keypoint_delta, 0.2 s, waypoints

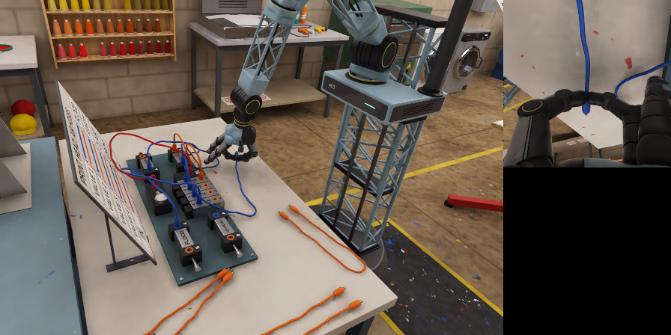R -1 710 1158, -7 97 22, -100 -7 -1, 0, tips 0 -13 157, 30 109 170, 0 9 160, -30 105 171. Base. Camera 746, 4 54 84, 100 -8 0

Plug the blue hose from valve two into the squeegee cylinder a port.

R499497499505499501496499501t500505498i500500500m500492496r500494503
